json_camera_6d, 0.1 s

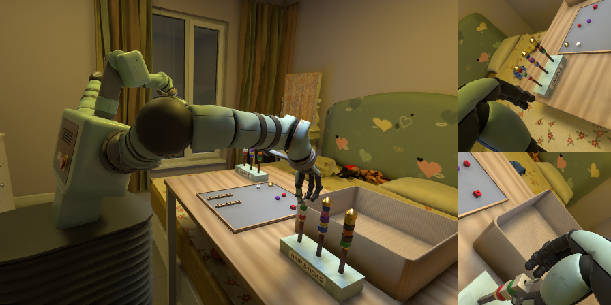R 202 120 648, -6 97 23, 81 -9 58, 28, tips 12 19 104, 18 60 106, 3 60 105. L -244 -179 1257, -5 97 23, -100 -4 -5, 81, tips 13 10 103, 18 -89 104, 3 -90 105. Base. Camera 1209, 5 -97 -23
{"right": {"position": [0.202, 0.120, 0.648], "rotation": [-0.580, -0.219, 0.785, 0.813, -0.089, 0.575], "gripper": 0.028, "thumb": [0.012, 0.019, 0.104], "index": [0.018, 0.060, 0.106], "middle": [0.003, 0.060, 0.105]}, "left": {"position": [-0.244, -0.179, 1.257], "rotation": [0.040, 0.234, -0.971, -0.998, -0.037, -0.050], "gripper": 0.081, "thumb": [0.013, 0.010, 0.103], "index": [0.018, -0.089, 0.104], "middle": [0.003, -0.090, 0.105]}, "base": [0.000, 0.000, 0.000]}

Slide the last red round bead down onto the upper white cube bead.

{"right": {"position": [0.203, 0.098, 0.643], "rotation": [-0.579, -0.218, 0.785, 0.814, -0.096, 0.573], "gripper": 0.031, "thumb": [0.012, 0.017, 0.104], "index": [0.018, 0.061, 0.105], "middle": [0.003, 0.061, 0.105]}, "left": {"position": [-0.244, -0.179, 1.257], "rotation": [0.040, 0.234, -0.971, -0.998, -0.037, -0.050], "gripper": 0.081, "thumb": [0.013, 0.010, 0.103], "index": [0.018, -0.089, 0.104], "middle": [0.003, -0.090, 0.105]}, "base": [0.000, 0.000, 0.000]}
